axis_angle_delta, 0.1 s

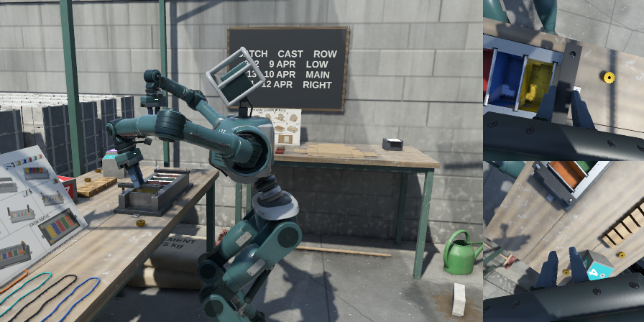R 402 -269 280, 0 0 -100, 79 62 -1, 20. L 427 161 110, -32 10 -94, 31 95 0, 26. Base. Camera 256 1485 475, -15 -97 -21, -99 15 2

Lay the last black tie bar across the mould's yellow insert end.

right position: 0.0 0.0 0.0
left position: 0.0 0.0 -0.4; rotation: 0.51 0.86 0.07 0.1; gripper: 0.0
base: 0.0 0.0 0.0
